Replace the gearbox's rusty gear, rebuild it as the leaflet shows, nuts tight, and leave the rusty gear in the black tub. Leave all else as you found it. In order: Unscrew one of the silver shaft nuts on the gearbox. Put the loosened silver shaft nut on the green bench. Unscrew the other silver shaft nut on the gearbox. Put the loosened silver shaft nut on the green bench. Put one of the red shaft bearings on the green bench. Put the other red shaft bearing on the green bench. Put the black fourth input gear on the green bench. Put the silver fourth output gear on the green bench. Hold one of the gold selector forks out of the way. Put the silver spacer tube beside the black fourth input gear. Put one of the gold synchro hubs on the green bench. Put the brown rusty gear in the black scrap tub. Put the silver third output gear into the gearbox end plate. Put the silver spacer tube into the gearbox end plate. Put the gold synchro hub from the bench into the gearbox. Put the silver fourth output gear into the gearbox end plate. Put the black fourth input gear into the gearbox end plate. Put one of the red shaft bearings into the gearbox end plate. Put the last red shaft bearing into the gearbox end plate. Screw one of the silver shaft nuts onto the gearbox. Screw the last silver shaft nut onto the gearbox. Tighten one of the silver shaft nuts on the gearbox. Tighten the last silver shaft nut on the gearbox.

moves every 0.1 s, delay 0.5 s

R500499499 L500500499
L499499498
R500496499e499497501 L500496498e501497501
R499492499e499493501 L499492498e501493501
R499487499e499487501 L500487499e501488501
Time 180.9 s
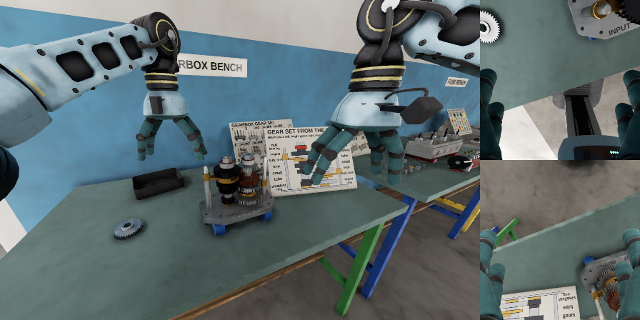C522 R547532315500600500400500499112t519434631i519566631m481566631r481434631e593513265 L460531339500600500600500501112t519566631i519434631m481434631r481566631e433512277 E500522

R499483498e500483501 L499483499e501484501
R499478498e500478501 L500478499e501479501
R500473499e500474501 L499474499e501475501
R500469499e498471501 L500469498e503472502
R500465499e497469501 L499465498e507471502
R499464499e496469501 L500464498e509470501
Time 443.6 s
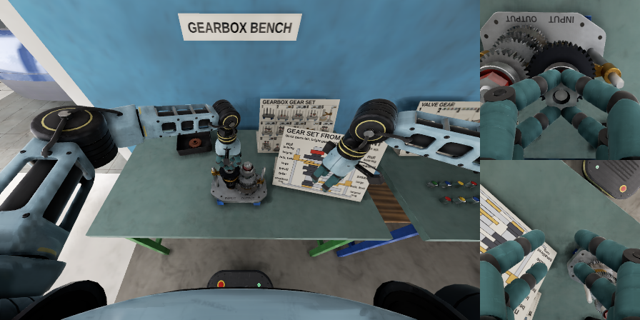C552 R564605314500600500418500443026t519479631i519521630m481522631r481479631e620542264 L488624344500600500400500500000t519508629i519494630m481494629r481508631e426551303 E500552

L499502500500577500500i506518491m506520488r507478487
L499502500500577501500i506518490m506520488r507478487e501498500
L499502500500577501500i507518491m506520488r507478488
L499502500500577500500i507518491m506520488r507478488
L500501500500577500500i507518491m506520488r507478488
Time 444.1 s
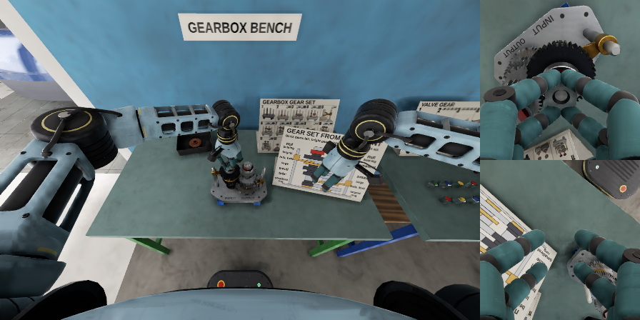C552 R564605314500600500418500443026t519479631i519521630m481522631r481479631e620542264 L488624343500600500425500566000t519508629i519494630m481494629r481508630e425552303 E500552

L500501500500577500500i507518491m506520488r507478488
L500502500501577500500i507518491m506520488r507478488
L500502500501577500500i507518491m506520488r507478488
L500502500500577500500i507518491m506520488r507478488
L500502500500577500500i507518491m506520488r507478488
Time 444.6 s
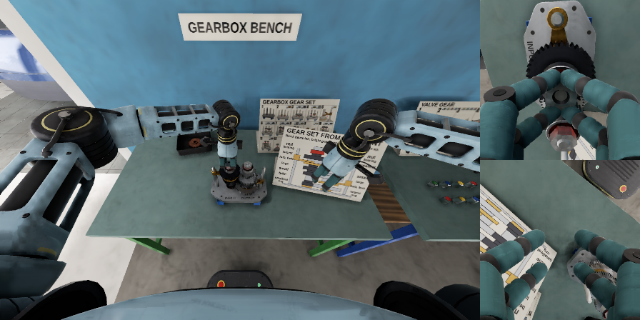C551 R564605314500600500418500443026t519479631i519521630m481522631r481479631e621542264 L488624344500600500516500599000t519508629i519493631m481494629r481508630e426552303 E500552

L500502500500577500500i507518491m506520488r507478488
L500502500500577500500i507518491m506520488r507478488
L500502499500577500500i507518491m506520488r507478488
L500502499500577500500i507518491m506520488r507478488
L500501499500577500500i507518491m506520488r507478488
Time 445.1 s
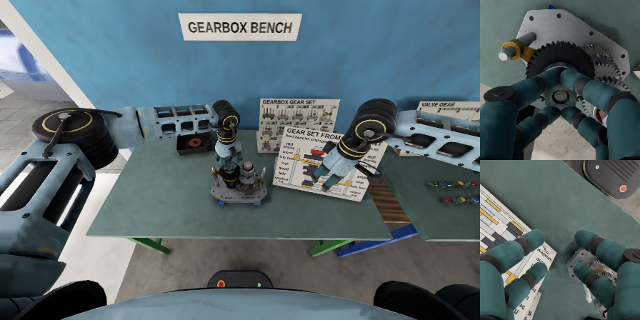C551 R564604314500600500418500443026t519479631i519521630m481522631r481479631e621542264 L488624344500600500592500539000t519508629i519493631m481494629r481508630e425552303 E500552

L500501499500577500500i507518491m506520488r507478488
L500502499500577500500i507518491m506520488r507478488
L500502499500577500500i507518491m506520488r507478488e501498500
L500502499500577500500i507518491m506520488r507478488
L500501499500577500500i507518491m506520488r507478488
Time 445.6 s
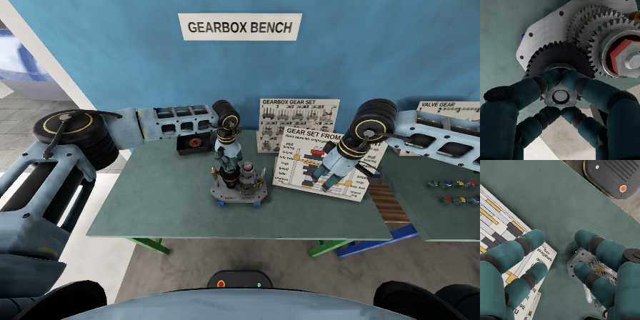C552 R564605314500600500418500443026t519479631i519521630m481522631r481479631e621542264 L488624344500600500582500443000t519508629i519493631m481494629r481508630e425553302 E500552

L500501499500565500500t499495498i503509496m503511495r503489495
L500500499500545500500t500499500i500499500m500499500r500499500
L500499499500513500500t500502500i500498500m500498500r500502500
L500500498500478500500t499504500i500496500m500496500r500504500
L500500499500451500500t499512501i500487500m500489501r500511500
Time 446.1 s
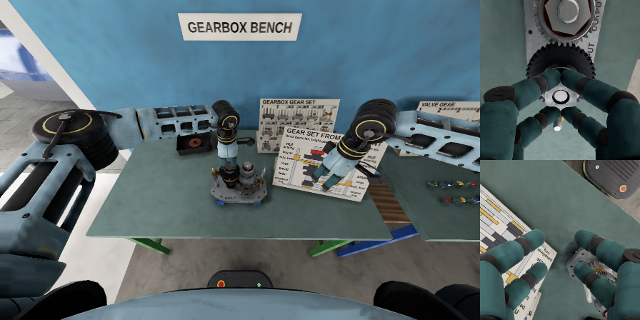C552 R564605314500600500418500443026t519479631i519521630m481522631r481479631e621542263 L488624344500600500496500400000t519508629i519494631m481494629r481508630e425553302 E500552

L500500498500434500500t499514501i500485500m500486501r500513500
L499499498500427500500t499514501i500485499m500485501r500513499
L499499498500424500500t499504501i500493500m500493501r500510500
L499499499500424500500i500499500m500498501r500502500
L499499499500424500500t500497500i500503500m500502500r500498500
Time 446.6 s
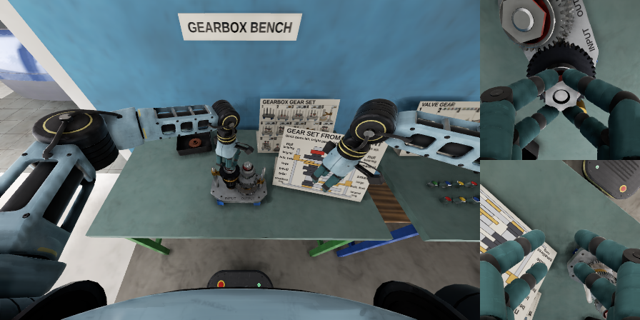C552 R564605314500600500418500443026t519479631i519521630m481522631r481479631e621542263 L488624343500600500465500406005t520511629i519490631m481491630r481511631e425553302 E500552

L499499499500424499500i500503500r500496500
L499500499501423500500m500501500e501497500
L499500499501423500500
L499500498500424500500
L499499498500424499500
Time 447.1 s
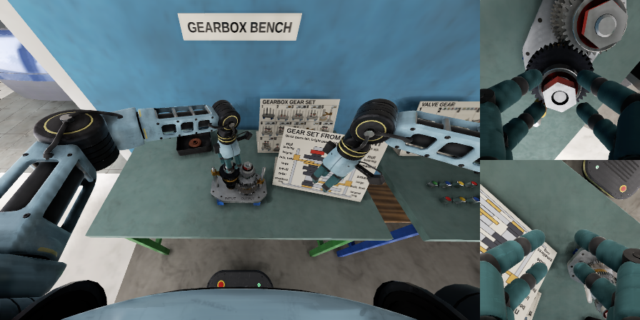C552 R563605314500600500418500443026t519479631i519521630m481522631r481479631e620542263 L488624343500600500556500417030t518522631i519476631m481478631r481525631e425553302 E500552

L499499498500424499500
L499499499500423500500
L499500499500423500500
L499500499500423500500
L499500499500424500500e501497500
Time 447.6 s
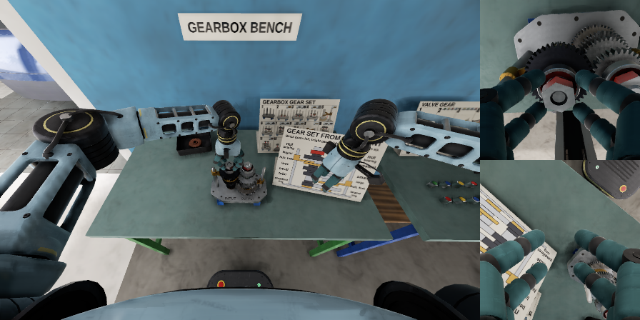C552 R564605314500600500418500443026t519479631i519521630m481522631r481479631e620542263 L488624343500600500600500504027t518521631i519479631m481479631r481521631e425553302 E500552

L499499499500424500500
L499499499500424500500
L499499498500424500500
L499499499500423500500
L499499499500423499500
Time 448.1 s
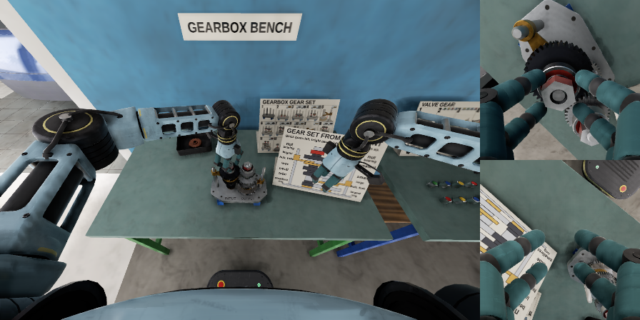C552 R564605314500600500418500443026t519479631i519521630m481522631r481479631e620542263 L488624343500600500550500587026t518521631i519479631m481479631r481521631e425553302 E500552

L498500499500423499500
L498500499500424499500t500496500i500504500m500505500r500496500
L498500499500424500500
L499499499500436500500t500496500m500505500r500496500
L499499499500457500500t500496500i500504500m500505500r500496500
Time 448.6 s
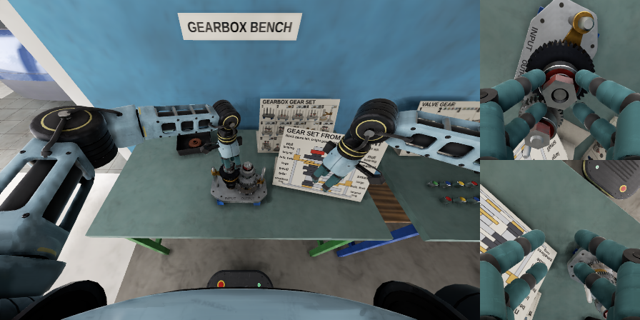C552 R563605314500600500418500443026t519479631i519521630m481522631r481479631e620542263 L488624343500600500453500588026t518521631i519479631m481479631r481521631e425551302 E500552

Lt500496500i500504500m500505500r500496500
Lt500501500i500504500m500505500r500496500
Li500504500m500505500r500496500
Li500504500m500505500r500496500
Li500504500m500505500r500496500
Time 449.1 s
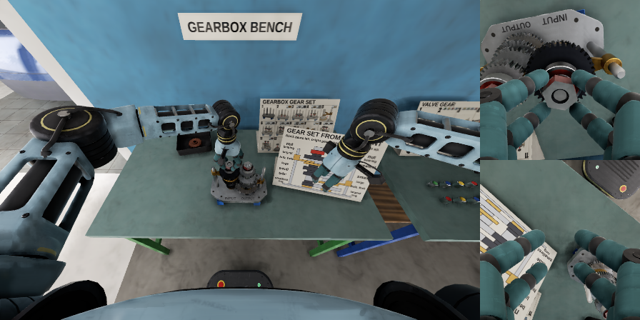C552 R564605314500600500418500443026t519479631i519521630m481522631r481479631e621542263 L488624343500600500401500512019t518518631i519483631m481483631r481517631e425551302 E500552

L499500498500512500500i500499500m500505500r500496500
L499500498500533500500i500501500m500502499r500499500e502499501
L499500498500554500500t500494498i500509496m500509495r500492496
L499500498500568500500t500489496i500517492m500515491r500485492
L499499498500574500500t500485494i500523488m500520488r500478488
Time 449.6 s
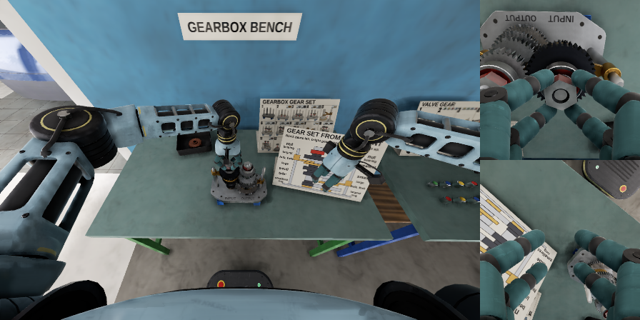C552 R564605314500600500418500443026t519479631i519521630m481522631r481479631e620542263 L488624343500600500400500499015t519518631i519487631m481489631r481512631e425551302 E500552

L499499499500575500500t500488495i500521489
L498498499500576500500i500519490r500481490
L498498499501576500500
L498498500501576500500m500516491
L498498500501576500500
